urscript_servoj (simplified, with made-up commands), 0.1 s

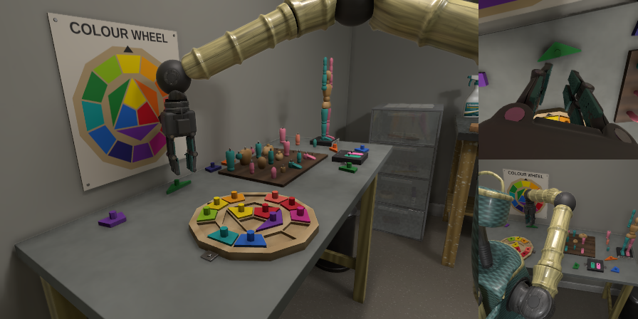R joints 117 -11 54 69 -46 -68 68, 762 292 78, -1 0 -100, -11 -99 0, 32. Torso joints 511. Base. Camera 62 570 297, 80 -53 -27, -56 -83 -4
servoj([2.0506, -0.1910, 0.9466, 1.2053, -0.7998, -1.1795, 1.1793])
rq_move(182)
set_torso([0.511])
set_base([0.000, 0.000, 0.0000])

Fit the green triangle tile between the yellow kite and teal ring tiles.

servoj([2.0164, -0.2108, 0.9395, 1.1201, -0.8069, -1.1996, 1.1335])
set_base([0.000, 0.000, 0.0001])
